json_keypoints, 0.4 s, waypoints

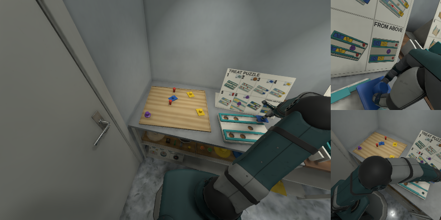R 555 -429 71, 15 10 -98, 55 -83 0, 10, tips 16 29 124, 15 64 126, 7 44 69. Base. Camera 16 183 678, 64 9 -76, 14 -99 0
{"arm": {"points": [537.1, -441.2, 188.6, 547.1, -416.7, 70.6, 563.7, -441.9, 70.6], "thumb": [15.5, 28.5, 124.0], "index": [15.3, 63.8, 125.5], "middle": [6.5, 43.7, 69.5]}, "base": [0.0, 0.0, 0.000]}

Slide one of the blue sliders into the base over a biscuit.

{"arm": {"points": [531.0, -435.9, 185.1, 548.7, -421.5, 66.9, 559.9, -438.0, 68.2], "thumb": [15.6, 31.7, 123.2], "index": [16.0, 60.8, 124.8], "middle": [6.4, 43.6, 69.3]}, "base": [0.1, 0.0, 0.000]}
